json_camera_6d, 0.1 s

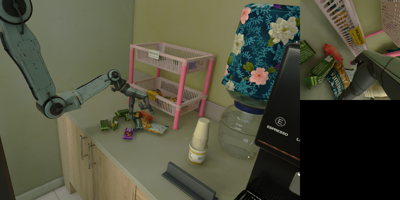R -43 80 1199, 22 98 -2, 91 -20 37, 76, tips 19 -9 148, 20 121 150, 8 53 90, -14 48 80. Base. Camera 632, 8 -91 -40
{"arm": {"position": [-0.043, 0.080, 1.199], "rotation": [-0.357, 0.096, 0.929, 0.908, -0.198, 0.369], "gripper": 0.076, "thumb": [0.019, -0.009, 0.148], "index": [0.020, 0.121, 0.150], "middle": [0.008, 0.053, 0.090], "ring": [-0.014, 0.048, 0.080]}, "base": [0.000, 0.000, 0.000]}

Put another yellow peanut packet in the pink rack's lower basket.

{"arm": {"position": [-0.046, 0.106, 1.210], "rotation": [-0.356, 0.096, 0.929, 0.908, -0.197, 0.369], "gripper": 0.067, "thumb": [0.019, -0.001, 0.148], "index": [0.020, 0.114, 0.150], "middle": [0.007, 0.053, 0.089], "ring": [-0.014, 0.048, 0.080]}, "base": [0.000, 0.000, 0.000]}
